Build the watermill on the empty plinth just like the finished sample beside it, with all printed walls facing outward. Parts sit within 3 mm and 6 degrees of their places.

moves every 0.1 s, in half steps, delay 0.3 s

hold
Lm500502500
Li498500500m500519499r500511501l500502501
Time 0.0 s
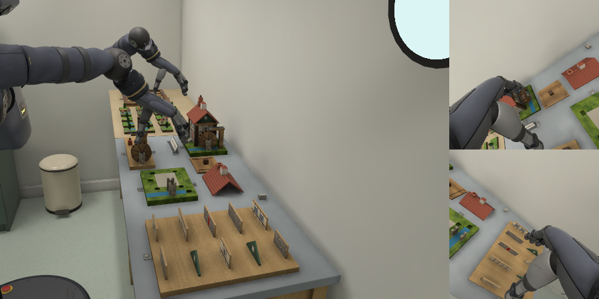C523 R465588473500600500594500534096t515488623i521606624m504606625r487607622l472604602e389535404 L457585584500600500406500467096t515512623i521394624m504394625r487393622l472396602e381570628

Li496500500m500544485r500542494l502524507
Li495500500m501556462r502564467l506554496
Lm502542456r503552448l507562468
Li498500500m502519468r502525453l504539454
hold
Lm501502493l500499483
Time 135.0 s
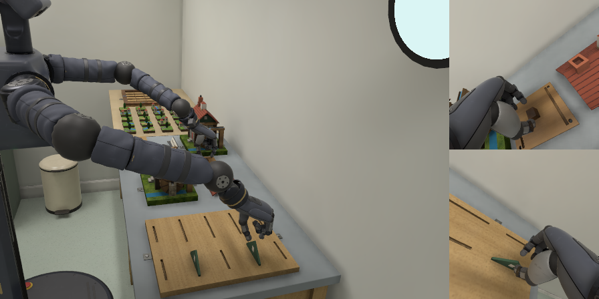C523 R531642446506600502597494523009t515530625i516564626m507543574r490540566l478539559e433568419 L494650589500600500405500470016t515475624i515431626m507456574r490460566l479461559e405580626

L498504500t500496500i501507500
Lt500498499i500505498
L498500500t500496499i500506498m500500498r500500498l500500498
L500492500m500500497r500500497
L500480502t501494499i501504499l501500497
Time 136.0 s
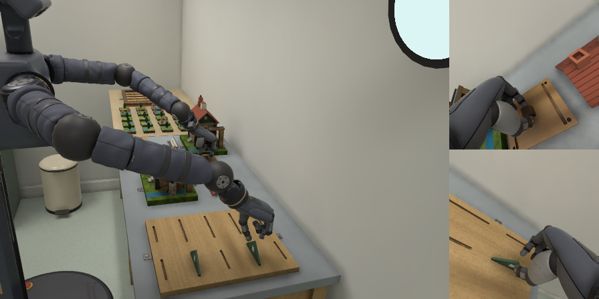C523 R531642446506600501597494523009t515530625i516564626m507543574r490540566l478539559e433568419 L494649590500600500405500469008t515471625i516439626m507456570r490460562l479461556e405578627

L455412420
L448418404
L445426397e515454464
L439442396e517456456
L434456403e517468455
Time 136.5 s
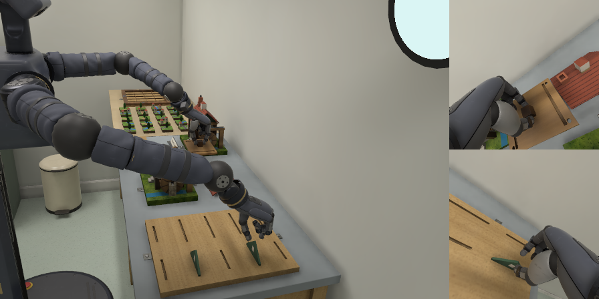C523 R531642446506600501597494523009t515530625i516564626m507543574r490540566l478539559e433568419 L485626575501600500405501469008t515471625i516440626m507456569r490459561l479460555e406565625

L429478418e513480464
L429498439e509490473
L442516462e507504483
L460524478500502502500e506512489
L478526489e503508495
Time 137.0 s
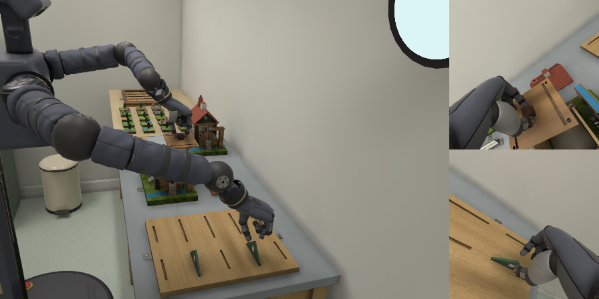C523 R531642446506600502597494523009t515530625i516564626m507543574r490540566l478539559e433568419 L467614549501600500405501469008t515471625i516440626m507456569r490459561l479460555e410557615

L493522496e503512496
L500510500e500506502
Lt501495499m500500499
L500500502
hold
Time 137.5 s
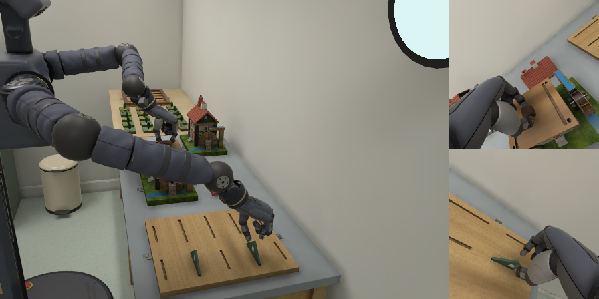C523 R531642446506600501597494523009t515530625i516564626m507543574r490540566l478539559e433568419 L460620544500600500405500470009t515471625i516440626m507456569r490459561l479460555e411559613

hold
L502504502498496500500
L503508505498494500500
L501510504
L500508502
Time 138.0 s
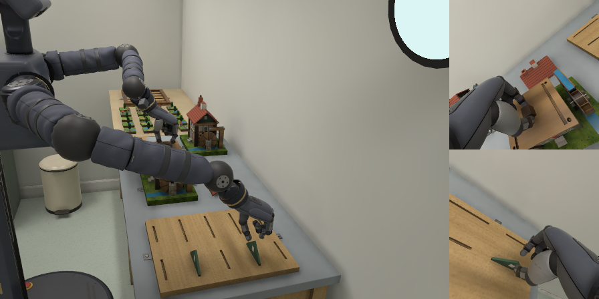C523 R531642446506600502597494523009t515530625i516564626m507543574r490540566l478539559e433568419 L460620544500600500405500470008t515471625i516440626m507456568r490459561l479460555e411560614

L498508500
L500508500
L500510500
L500508500
hold
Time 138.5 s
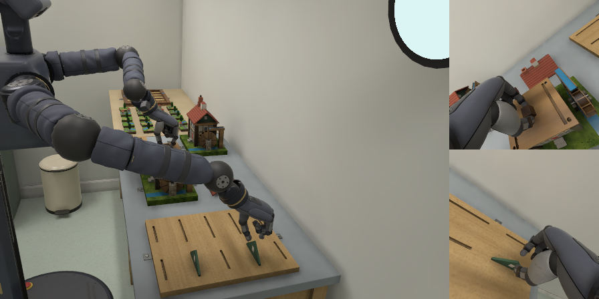C523 R531642446506600502597494523009t515530625i516564626m507543574r490540566l478539559e433568419 L460623545500600499405500468008t515471625i516440626m507456568r490459561l479460555e411561614

hold
L498500502
hold
R500502500t500505500i500494500 Lt501496499i500503499
R500514502i500493500 Lt500499500i500501500
R498524502500500502500t499505500i500493500 L500498500t500501500i500499500
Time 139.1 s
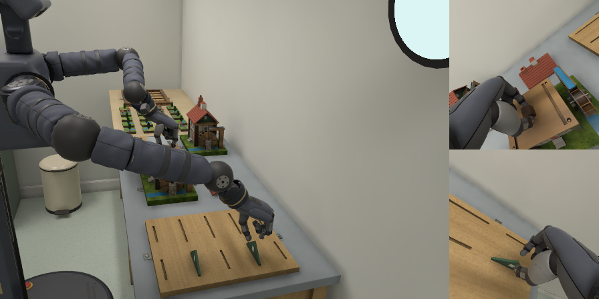C523 R531642446506600502597494523009t515530625i516564626m507543574r490540566l478539559e433568419 L460624545500600499405500468008t515471625i516440626m507456568r490459561l479460555e411562614

R498526502t500505500i501492500 Lt500503500i500498500
R500522500t500505500i501493500 L500496500t500504500i500497500
R500512500t500505500i501494499 L500486500t500505500i499496500
Rt500501499 L500476500t500505500i500491500m500500502r500500502l500500502
Rt500502499r500500499 L500472500t500502500i500493500l500501503
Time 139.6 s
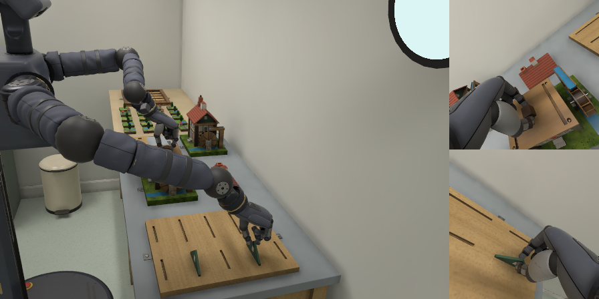C523 R531647447505600501597495523000t515537625i516555626m507543574r490540566l478539559e434570420 L460624545500600499405500468012t515474625i516437626m507456568r490459561l479460555e411562614

Rm500501499l500500499 L497474504r500501503l500501504
R500494500 L488482518m499500502r500500502
R500484500 L477492534m499501504r500500502
R500476502 L464500558m500500502r500500502e472490558
R497470505 L452506576i499501499m500500502e461494574
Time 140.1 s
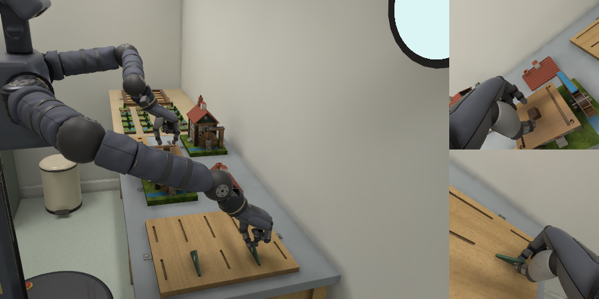C523 R531647446505600501597495523000t515535625i517552626m507544573r490540565l478539559e434570420 L459618547500600499405500468020t515477625i516429626m507456570r490460564l478461559e410559616

R486464520500494500500 L441514588m500500501e448502587
R474462538500484500500 L436522595e437508591
R459458563500474500500 L438526596502502500500m500500501e429510588
R445456583500466500500 L438528596e420512584
R434454595500460500500 L438532596e407518585
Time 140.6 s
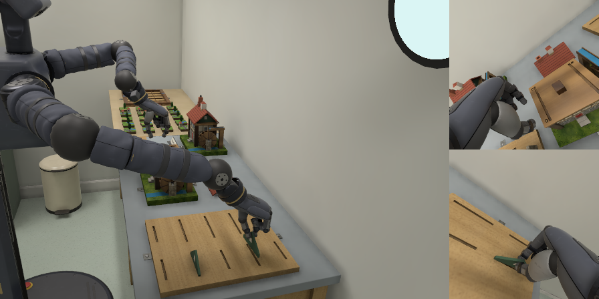C523 R528639451505600502596495528000t515535625i517552626m507544573r490540565l478539559e431568417 L445620567500600499405500468019t515477625i515430625m506457574r490460566l478461559e397559636

R428454604502458500500 L438534596e399522576
R427452608502456500500 L438536596e385524573
R428452606500456500500 L438536596500502500500e374524560
R428454606500456502500 L438536596e361522552
R428454606502456502500 L438536594e358520537
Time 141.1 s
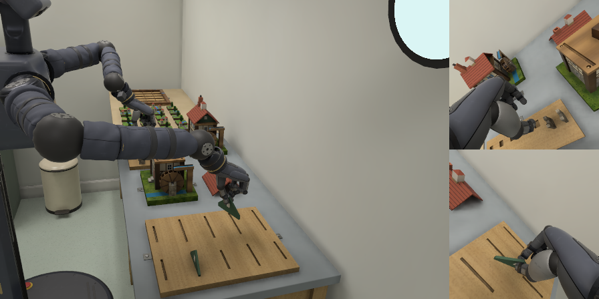C523 R510627477505600503579494561000t515535625i517552626m507544573r490540565l478539559e426567414 L428629594500600500405500469019t515477625i515430625m506457574r490460566l478461559e370564658

R428456606502456500500 L444536587
R430460606502456500500 L450534578
R430466606502456502500e539472539 L461532560
R430468606500456502500 L476530540
R430472604500456500500 L488526520
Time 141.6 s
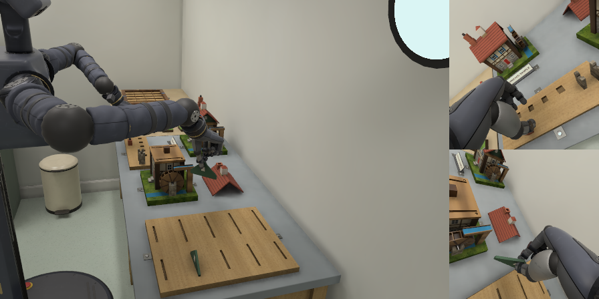C523 R490614506503600505547494588000t515535625i517552626m507544573r490540565l478539559e432562418 L412639618500600499405500469019t515477625i515430625m506457574r490460566l478461559e333570667

R430480604502456500500 L497520505
R430486604502458502500e549478569
R430492604502458502500e550480577
R436502597502460500500e545488579 L502500500500502500500
R444512585502464500500e540500575
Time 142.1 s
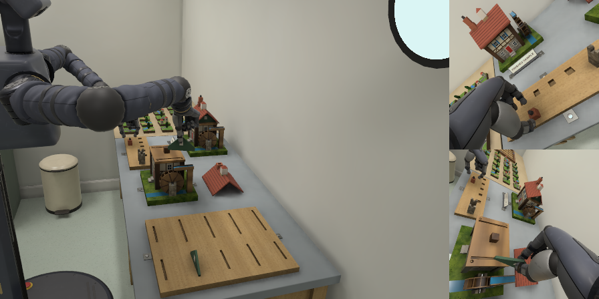C523 R470608535500600505507495600000t515535625i517552626m507544573r490540565l478539559e445555434 L408646623500600500405500469019t515477625i515430625m506457574r490460566l478461559e326572666

R459524563500474500500e530508561
R471534541500484500500e520510543
R486532520502492500500
R495522503
R500510498
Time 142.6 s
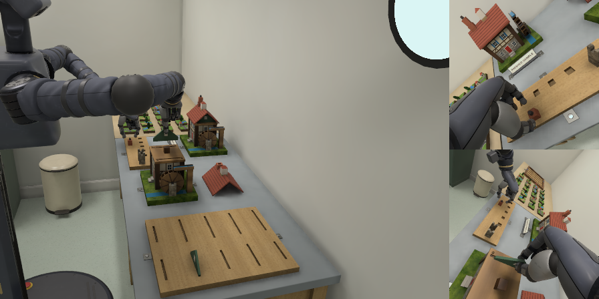C523 R456612556498600505478495597000t515535625i517552626m507544573r490540565l478539559e454554453 L409646624500600499405500470019t515477625i515430625m506457574r490460566l478461559e326572666

hold
hold
hold
R499500506495506497500
R498500510491510494500
R498502508493506496500
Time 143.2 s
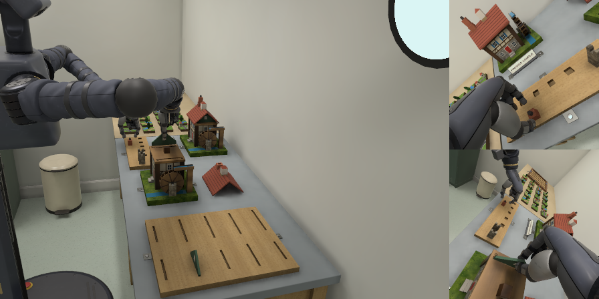C523 R456615557498600506477494597000t515535625i517552626m507544573r490540565l478539559e455556453 L409646623500600500405500470019t515477625i515430625m506457574r490460566l478461559e326572666

R497508504
R500510500
R500508498
R500506498
R500508500
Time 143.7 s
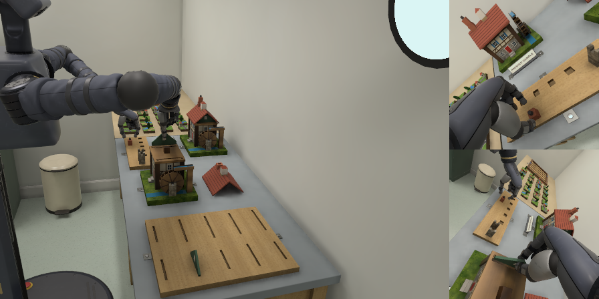C523 R455617558501600501481499598000t515535625i517552626m507544573r490540565l478539559e455553457 L408646624500600499405500470019t515477625i515430625m506457574r490460566l478461559e326572666

R500508500
R500506500
hold
hold
R498500500
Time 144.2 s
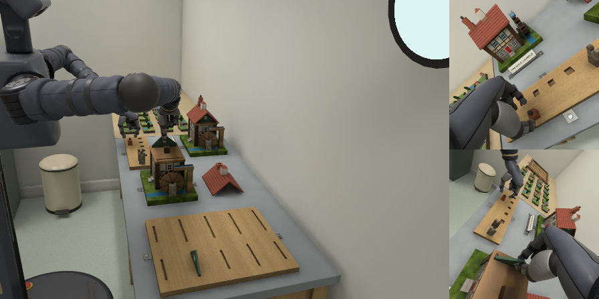C523 R456619558501600501481499598000t515535625i517552626m507544573r490540565l478539559e456554457 L409646624500600499405500470019t515477625i515430625m506457574r490460566l478461559e326572666

hold
Rt501503499r500500499
Rt500501500r500500499
Rt500499500i500501500r500500501
Rt500498500i500503501r500500501
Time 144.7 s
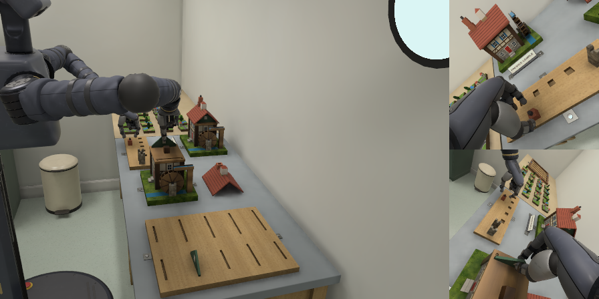C523 R455619558501600501481499598000t515535625i517552626m507544573r490540565l478539559e456554457 L409646623500600500405500470019t515477625i515430625m506457574r490460566l478461559e326572666

Rt500497500i499505501
Rt500496500i499506501
Rt500493499i498514500m500500501
Rt500497499l500500501
Rt500500499i499509499r500500501
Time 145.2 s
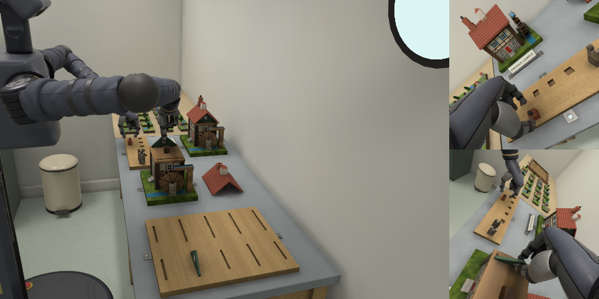C523 R455619558501600501481499598002t515531625i517553626m507544573r490540565l478539559e456554457 L409646623500600500405500470019t515477625i515430625m506457574r490460566l478461559e326572666

Rl501500501
Ri500499499
hold
hold
hold
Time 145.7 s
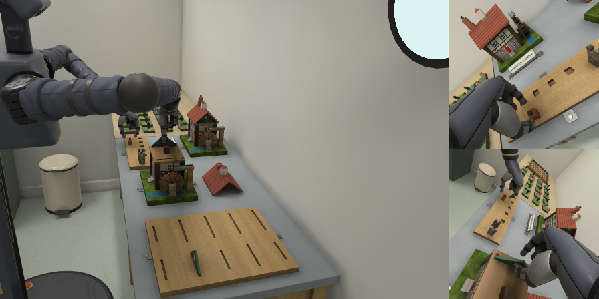C523 R455619558501600501481499598010t515529624i515564626m507544574r490540566l479539560e456554457 L409646623500600500405500470019t515477625i515430625m506457574r490460566l478461559e326572666

Rm499500501
hold
hold
hold
hold
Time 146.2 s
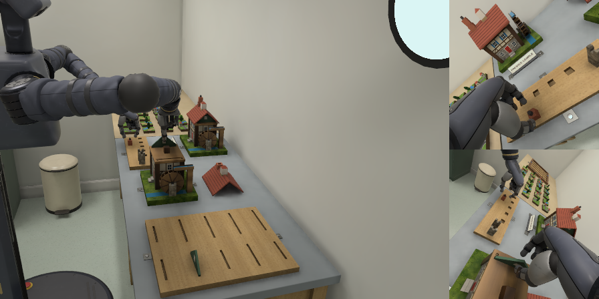C523 R455619558501600501481499598009t515529624i515563625m506544574r490540566l479539560e456554457 L409646623500600500405500470019t515477625i515430625m506457574r490460566l478461559e326572666

R500496500
R500490500
R500480500
R500468500
R500456500e495480497
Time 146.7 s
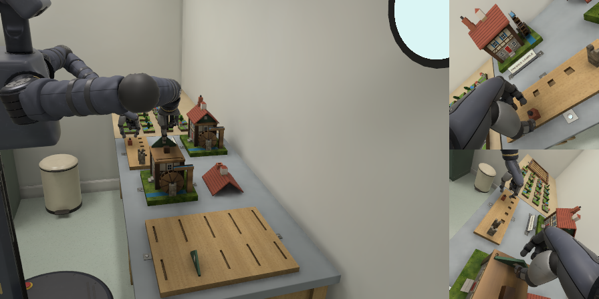C523 R455618558501600501481499598009t515529624i515563625m506544575r490540566l479539560e456554457 L409646623500600500405500470019t515477625i515430625m506457574r490460566l478461559e326572666

R501452496500502500500e491474492
R506460479500508500500
R513472458500516500500
R521484429500524500500
R527496406502532500500e455508407
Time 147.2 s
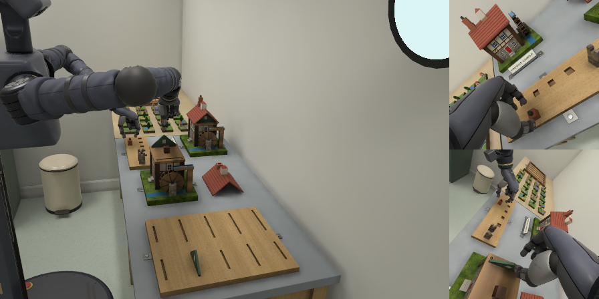C523 R456607556501600501484499599009t515529624i515563625m506544575r490540566l479539560e453549454 L409646624500600499405500470019t515477625i515430625m506457574r490460566l478461559e326572666

R532504390502538500500e442516394
R534510384500540500500e435530397
R534518382500542500500e429538406
R534524382500542500500
R534530382500542500500
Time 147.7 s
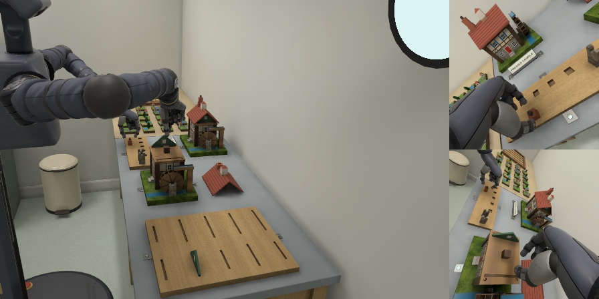C523 R464606530501600502515497599009t515529624i515563625m506544575r490540566l479539560e440553429 L409646623500600499405500470019t515477625i515430625m506457574r490460566l478461559e326572666

R536534383500542500500
R536536383500542500500
R536538383500542500500
R534540382500542500500
R534542382500542498500e427546475
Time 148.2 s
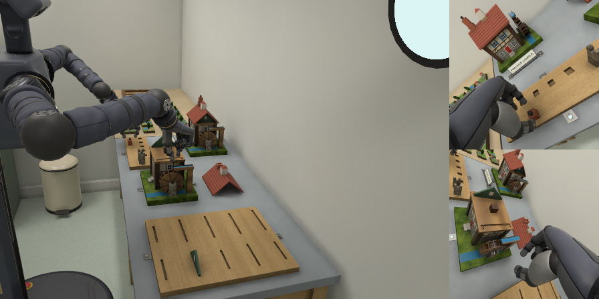C523 R474615498502600503553496584009t515529624i515563625m506544575r490540566l479539560e418568408 L409646623500600499405500470019t515477625i515430625m506457574r490460566l478461559e326572666

R536542383500542498500e435542481
R536542383500540500500e446532487
R534544382498540500500e455522491
R534542384498542498500e464516495
R532538394500540498500e474512497
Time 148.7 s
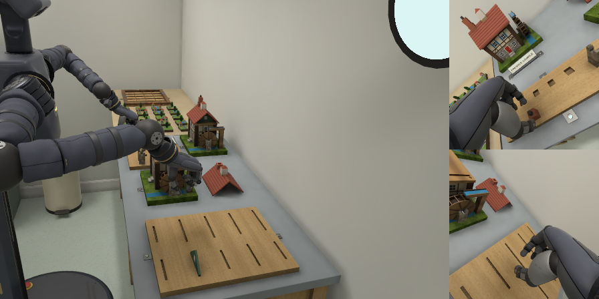C523 R484626465504600504582495557009t515529624i515563625m506544575r490540566l479539560e399580401 L408646623500600500405500470019t515477625i515430625m506457574r490460566l478461559e326572666

R529536406500534498500e486510499
R522534429498524500500
R515530454498516500500
R507524477498510498500
R501520494
